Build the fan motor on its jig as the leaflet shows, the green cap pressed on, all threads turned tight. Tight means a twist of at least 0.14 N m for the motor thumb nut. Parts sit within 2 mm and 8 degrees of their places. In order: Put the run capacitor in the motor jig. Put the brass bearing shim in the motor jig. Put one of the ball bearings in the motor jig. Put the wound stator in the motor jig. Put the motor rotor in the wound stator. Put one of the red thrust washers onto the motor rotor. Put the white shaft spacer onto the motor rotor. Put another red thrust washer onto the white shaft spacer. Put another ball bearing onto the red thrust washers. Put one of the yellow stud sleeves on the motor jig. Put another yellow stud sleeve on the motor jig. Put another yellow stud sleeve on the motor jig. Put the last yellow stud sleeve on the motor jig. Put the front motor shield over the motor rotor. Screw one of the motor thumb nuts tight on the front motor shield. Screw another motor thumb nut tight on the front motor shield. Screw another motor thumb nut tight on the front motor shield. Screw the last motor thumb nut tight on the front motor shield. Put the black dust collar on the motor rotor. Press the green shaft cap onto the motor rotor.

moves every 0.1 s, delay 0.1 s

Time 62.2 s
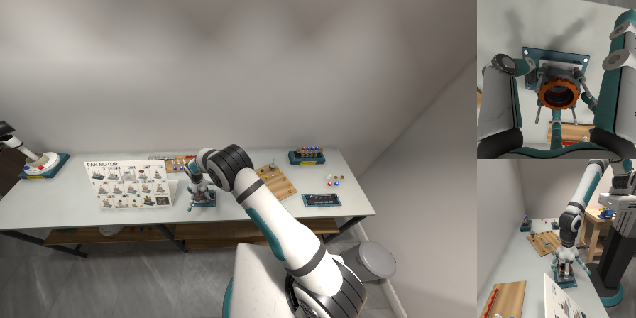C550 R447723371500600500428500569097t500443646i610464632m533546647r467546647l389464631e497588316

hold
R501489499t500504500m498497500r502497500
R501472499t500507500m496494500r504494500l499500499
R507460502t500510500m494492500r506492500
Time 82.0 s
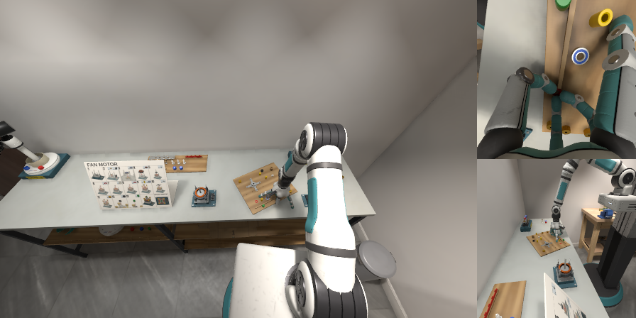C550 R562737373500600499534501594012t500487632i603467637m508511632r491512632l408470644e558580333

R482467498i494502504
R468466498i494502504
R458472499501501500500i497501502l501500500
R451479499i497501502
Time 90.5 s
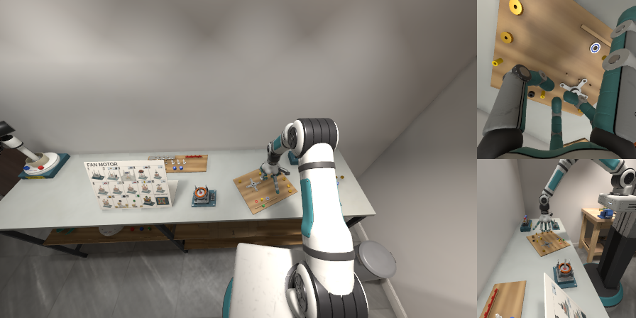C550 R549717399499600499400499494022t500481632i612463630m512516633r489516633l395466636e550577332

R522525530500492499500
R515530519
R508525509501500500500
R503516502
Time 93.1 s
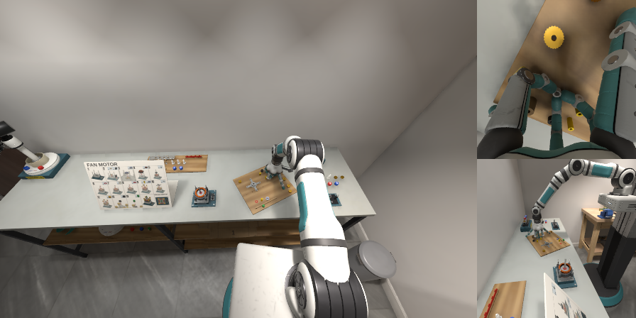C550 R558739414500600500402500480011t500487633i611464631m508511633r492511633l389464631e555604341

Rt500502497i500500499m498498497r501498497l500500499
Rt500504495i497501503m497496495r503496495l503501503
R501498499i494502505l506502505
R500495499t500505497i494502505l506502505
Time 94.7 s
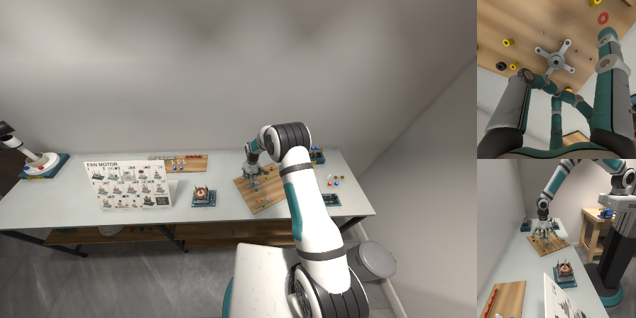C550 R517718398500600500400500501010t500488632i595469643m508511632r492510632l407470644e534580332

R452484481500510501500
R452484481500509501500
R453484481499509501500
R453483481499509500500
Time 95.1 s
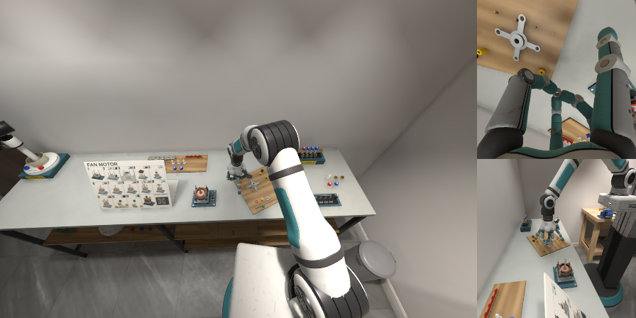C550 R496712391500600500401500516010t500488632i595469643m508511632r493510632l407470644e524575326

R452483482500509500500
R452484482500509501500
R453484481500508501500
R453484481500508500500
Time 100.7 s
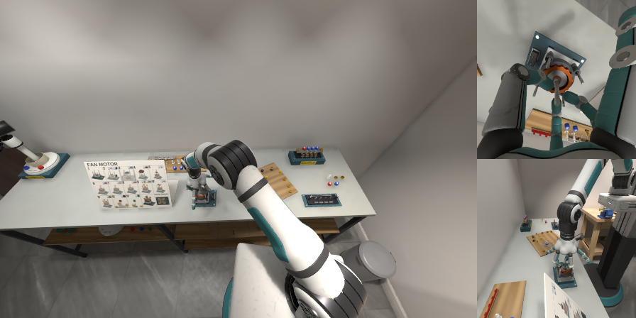C550 R446711372500600500409500542026t500479633i612464629m512517633r488517632l390465632e498583314

R526466497
R542484495l498499498
R550500495500498500500l498499498
R551510496500497500500
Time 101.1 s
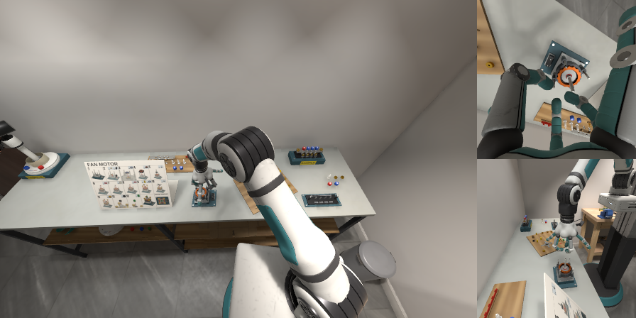C550 R459699372499600500409499541027t500478633i612464629m513518633r488517632l388464630e506569311

R551516495500497499500l499500499
R550516495500497499500
R550516494500497500500
R550517495500496500500
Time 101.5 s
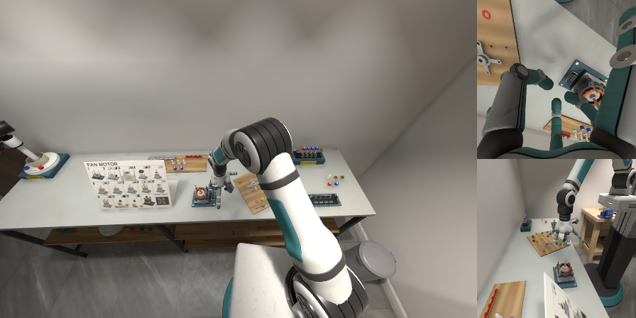C550 R484707370500600500407499536027t500478633i612464629m513518633r487517632l387463629e517565314

R550517495500496499500
R550517495500496499500
R549516495500497500500
R549516495500497500500
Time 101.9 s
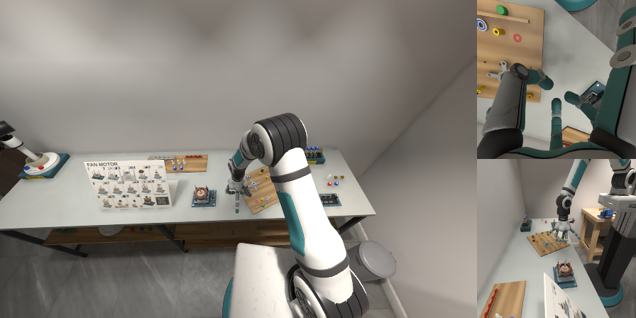C550 R502714368500600500405500531027t500478633i612464629m513518633r487517632l387463629e523565318

R549518495500497499500
R547521495500497499500
R537526496
R526528497
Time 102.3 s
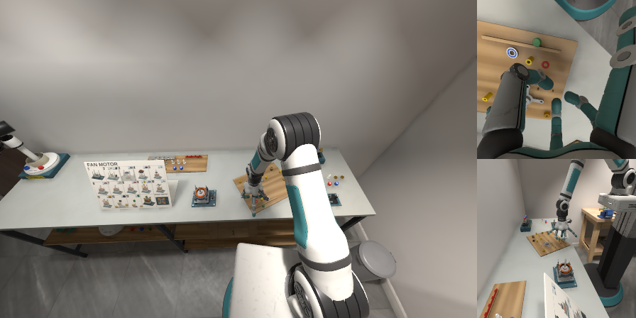C550 R524725367500600500404500527027t500478633i612464629m513518633r487517632l387463629e534569325

R514523498
R505516498501500500500
R501507499
R500501499
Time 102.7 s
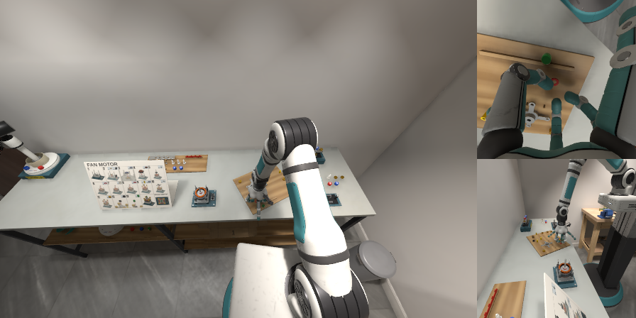C550 R527733366500600500404500527027t500478633i612464629m513518633r487517632l387463629e536574329

hold
hold
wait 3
R503509500
R505518501500499500500
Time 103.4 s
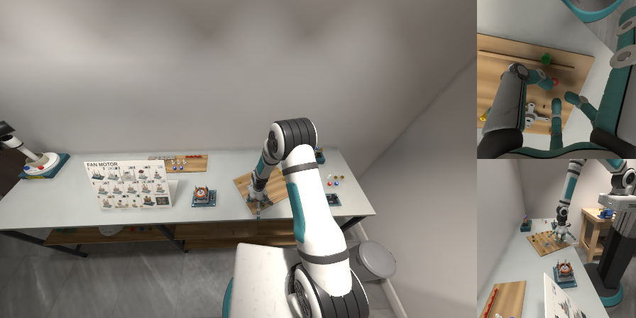C550 R528734367500600500404500527027t500478633i612464629m513518633r487517632l387463629e535576330

R504517500
R502510500500500500500
R501504498
hold
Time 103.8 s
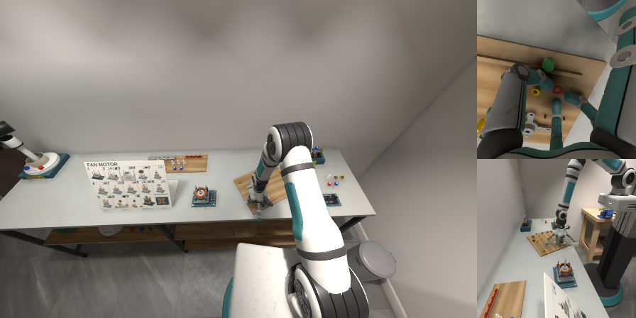C550 R528739367501600500404501526026t500479632i612464629m513517632r488517632l387463629e536580332

hold
Rt500503501m498498501r502498501
R501503497t500504501m498496501r503497501
Rt500504501r503497501
Rt500504501m498496501r503497501
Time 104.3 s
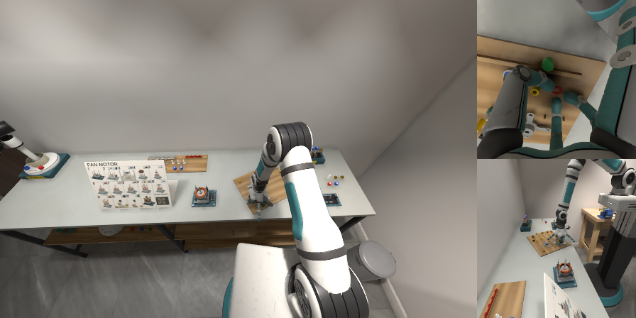C550 R528739367500600500404500526020t500483632i612464629m511515632r489515632l387463629e535580333

Rt500501501m499499501r501498501
Rt500503498i499500501m498498498r501497498l502501502
Rt500506495i497501503m496495496r503495496l505502505
Rt500509494i495502505m495493495r505493495l506502505
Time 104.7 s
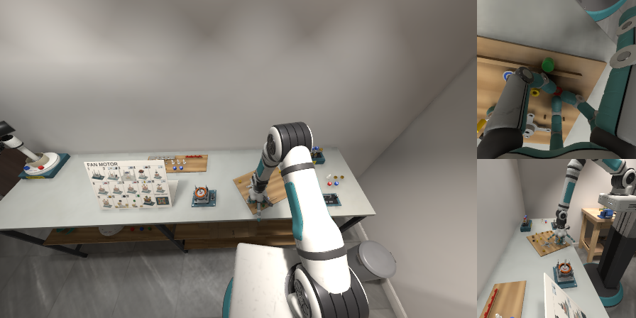C550 R528739367500600500404500526013t500486631i612464629m509512631r491512631l388464630e536581333

Ri494502505l506502505
Ri494502505l506502505
Ri494502505l506502505
Ri494502504l506502505
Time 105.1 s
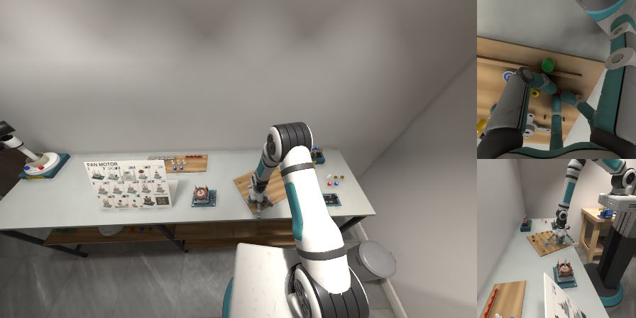C550 R528739367500600500404500527012t500487631i606466635m508512631r492512631l391465633e536581333

Ri494502504
Ri493502504l506502505
Ri493502504
Ri493502504
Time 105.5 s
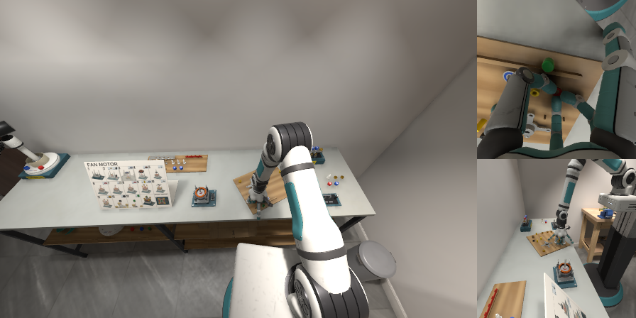C550 R528739367501600501404500526012t500487631i599468640m508512631r492512631l392465634e535581333

Ri494502504l508502506
hold
Ri493502503m495493495
R500501498
R500496498
R500489498
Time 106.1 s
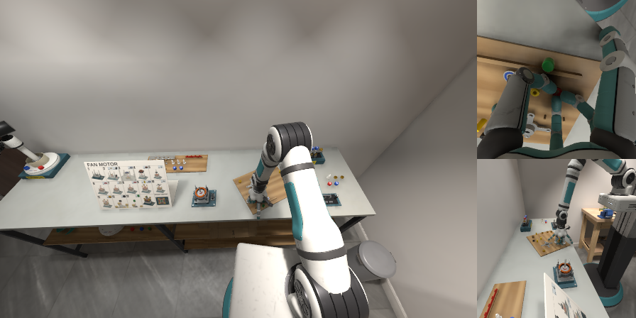C550 R528739367501600500404501526012t500487632i595469642m508512632r492511632l393465635e535580332

R493478498
R482466500500501501500i498500502r505494494l504501503
R470463501
R459469502500502500500
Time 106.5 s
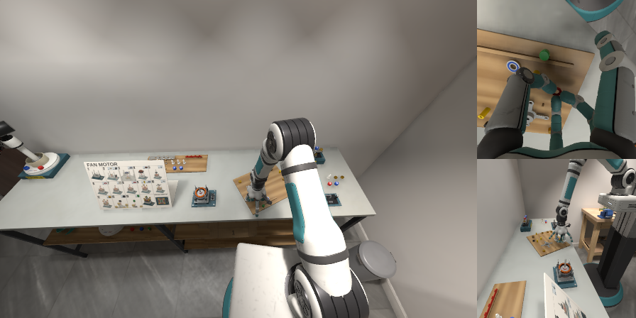C550 R524730367500600500404500527012t500487632i590471644m508512632r491511632l400467640e534573328

R452475503500503500500l500501500
R450479503500503500500
R450480503500503501500
R450480503499503501500
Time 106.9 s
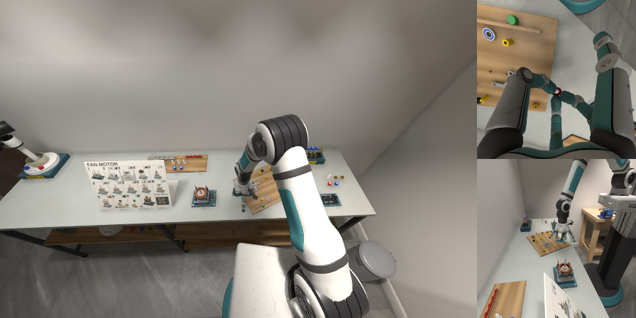C550 R505719369501600500405501531012t500487632i589471645m508512632r491511632l403469642e524568321

R450480503500503501500
R449480503500503500500
R450480503500503500500
R450480503500503501500
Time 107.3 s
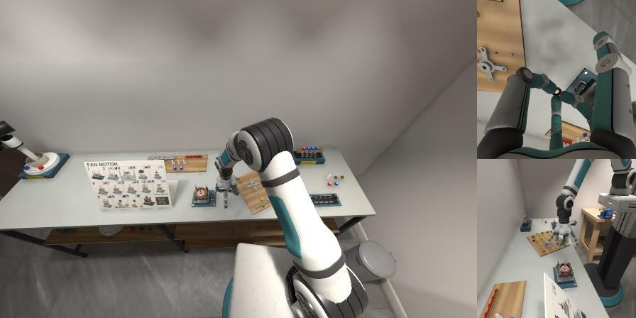C550 R479709370501600500407501536012t500486632i589471646m508512632r491511632l404469643e513568315

R450480503500503501500
R450480503500503501500
R452483503500503500500
R456489502
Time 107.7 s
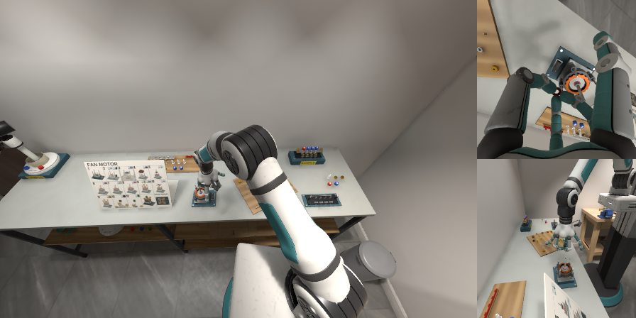C550 R460702372500600500408500539012t500486632i589471646m508512632r491511632l404469643e507570312

R468498502500501501500
R486507500
R498509499
R501504499
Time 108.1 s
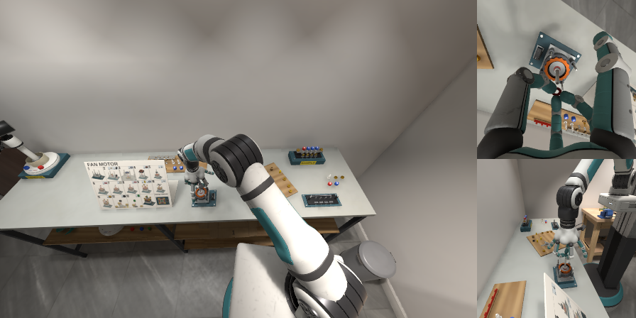C550 R446701373501600499409501541012t500486632i589471646m507512632r491511632l404469643e501576312

hold
hold
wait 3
R501502498t500508493m497493495l497498498
R500506497
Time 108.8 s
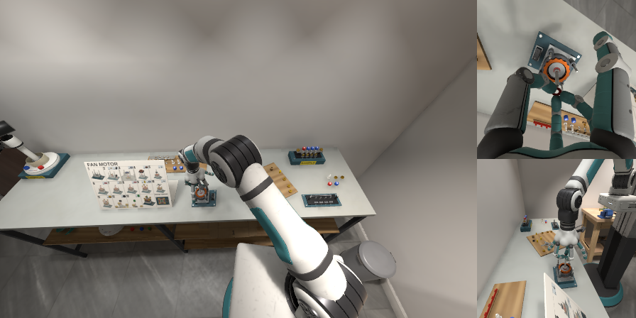C550 R446702373500600500409500541012t500486632i589471646m507512632r491511632l404469643e500577312

R500507497
R501506498
R501505499
R501506499
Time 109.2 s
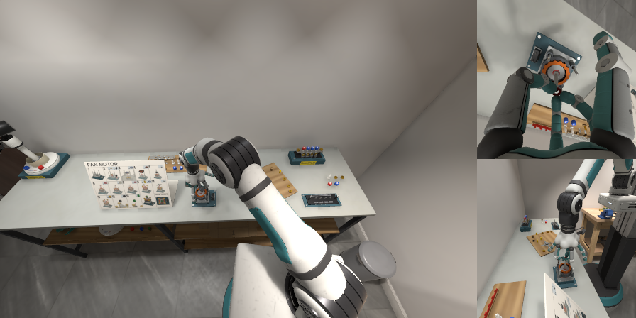C550 R446706372500600500409500541012t500486632i589471646m508512632r492512632l401468641e500579313

R501510499
R501515499
R501516499
R501516499
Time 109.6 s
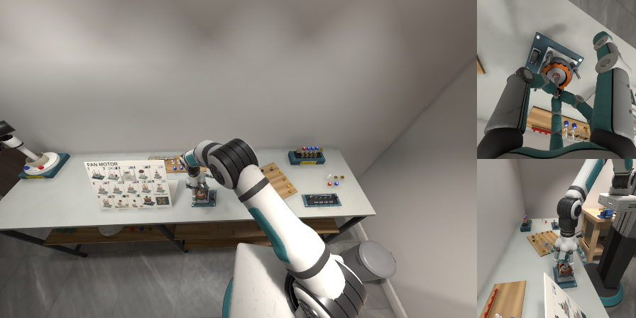C550 R446711372500600500409500541012t500486632i589471646m508512632r492512632l401468641e498583315

R501516499
R501515499
R501511498
R501506499
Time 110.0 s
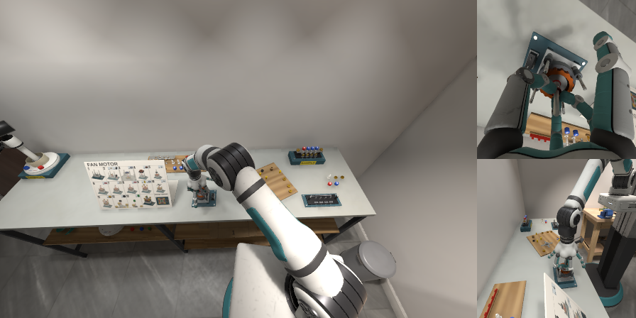C550 R446718372500600500409500541012t500486632i589471646m508512632r492512632l401468641e497587316

hold
R501499499
hold
hold
Rt500504497m499496497r502496497
